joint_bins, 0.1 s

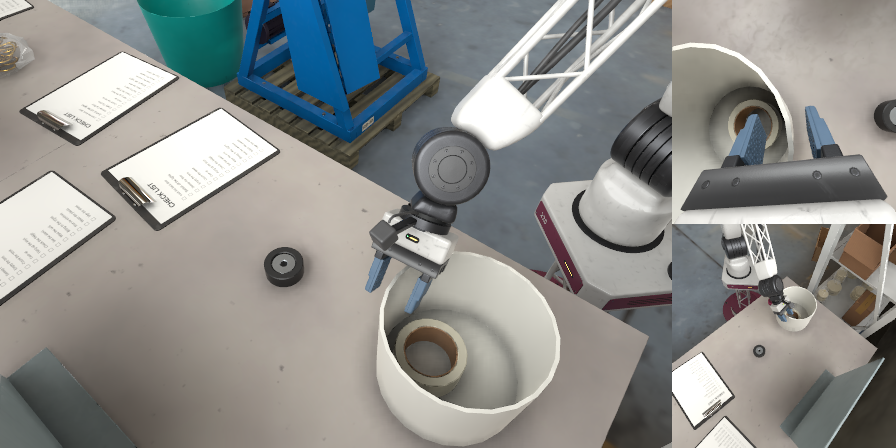R joints -24 -8 30 108 50 22 109, 675 347 149, 39 49 -78, 78 -62 0, 50. Camera 786 680 722, -6 -63 -78, -99 10 -1

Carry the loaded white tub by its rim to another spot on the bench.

128 128 128 128 128 128 128 28
